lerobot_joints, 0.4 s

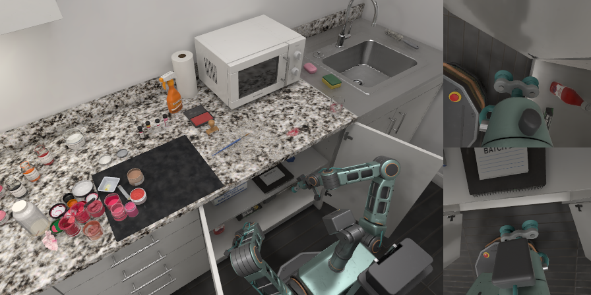R joints 154 34 65 123 64 -22 -7, 466 -158 591, 48 11 -87, 15 -99 -4, 40. L joints 163 21 25 137 52 -26 79, 386 312 456, 8 32 -94, 100 -7 6, 40. Torso joints 51. Camera -172 627 1921, 61 -33 -72, -52 -85 -5
{"right_j1.pos": 154.3, "right_j2.pos": 34.1, "right_j3.pos": 65.4, "right_j4.pos": 123.4, "right_j5.pos": 64.5, "right_j6.pos": -22.0, "right_j7.pos": -7.5, "right_grip.pos": 100, "left_j1.pos": 163.3, "left_j2.pos": 21.2, "left_j3.pos": 25.3, "left_j4.pos": 136.6, "left_j5.pos": 52.3, "left_j6.pos": -26.4, "left_j7.pos": 79.1, "left_grip.pos": 100, "t1.pos": 51.1}

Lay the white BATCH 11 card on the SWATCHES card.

{"right_j1.pos": 158.7, "right_j2.pos": 39.0, "right_j3.pos": 72.4, "right_j4.pos": 131.0, "right_j5.pos": 69.0, "right_j6.pos": -27.8, "right_j7.pos": -5.4, "right_grip.pos": 100, "left_j1.pos": 163.3, "left_j2.pos": 21.2, "left_j3.pos": 25.3, "left_j4.pos": 136.7, "left_j5.pos": 52.3, "left_j6.pos": -26.3, "left_j7.pos": 79.1, "left_grip.pos": 100, "t1.pos": 51.3}
